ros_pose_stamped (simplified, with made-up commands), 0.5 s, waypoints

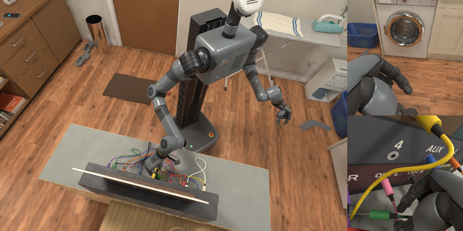R 332 -585 46, 11 1 -99, -7 -100 -2, 4, tips 17 32 124, 25 61 125, 6 44 75, -13 40 66. L 482 239 87, 48 -30 -83, -35 -93 14, 12, tips 17 -27 123, 25 -66 125, 6 -44 75, -13 -40 67. Base. Camera 594 -684 1076, -43 31 -85, 52 85 5
right_pose: {position: {x: 0.3320, y: -0.5849, z: 0.0465}, orientation: {x: -0.998, y: 0.034, z: -0.056, w: 0.007}}
right_gripper: {position: 0.0042}
right_thumb: {thumb_x: 0.0169, thumb_y: 0.0317, thumb_z: 0.1237}
right_index: {index_x: 0.0247, index_y: 0.0609, index_z: 0.1253}
right_middle: {middle_x: 0.0056, middle_y: 0.0438, middle_z: 0.0750}
right_ring: {ring_x: -0.0131, ring_y: 0.0399, ring_z: 0.0663}
left_pose: {position: {x: 0.4819, y: 0.2394, z: 0.0867}, orientation: {x: 0.943, y: -0.150, z: 0.271, w: 0.118}}
left_gripper: {position: 0.0118}
left_thumb: {thumb_x: 0.0172, thumb_y: -0.0266, thumb_z: 0.1232}
left_index: {index_x: 0.0252, index_y: -0.0661, index_z: 0.1246}
left_middle: {middle_x: 0.0056, middle_y: -0.0438, middle_z: 0.0746}
left_ring: {ring_x: -0.0131, ring_y: -0.0402, ring_z: 0.0668}
base: {forward: 0.0000, left: 0.0000, turn_left: 0.000}

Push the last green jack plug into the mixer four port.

right_pose: {position: {x: 0.3382, y: -0.5863, z: 0.0445}, orientation: {x: -0.998, y: 0.034, z: -0.057, w: 0.008}}
right_gripper: {position: 0.0043}
right_thumb: {thumb_x: 0.0170, thumb_y: 0.0327, thumb_z: 0.1236}
right_index: {index_x: 0.0242, index_y: 0.0620, index_z: 0.1245}
right_middle: {middle_x: 0.0056, middle_y: 0.0439, middle_z: 0.0751}
right_ring: {ring_x: -0.0133, ring_y: 0.0404, ring_z: 0.0658}
left_pose: {position: {x: 0.4813, y: 0.2394, z: 0.0868}, orientation: {x: 0.944, y: -0.143, z: 0.273, w: 0.115}}
left_thumb: {thumb_x: 0.0167, thumb_y: -0.0260, thumb_z: 0.1231}
left_index: {index_x: 0.0253, index_y: -0.0660, index_z: 0.1246}
left_middle: {middle_x: 0.0056, middle_y: -0.0437, middle_z: 0.0739}
left_ring: {ring_x: -0.0133, ring_y: -0.0398, ring_z: 0.0666}
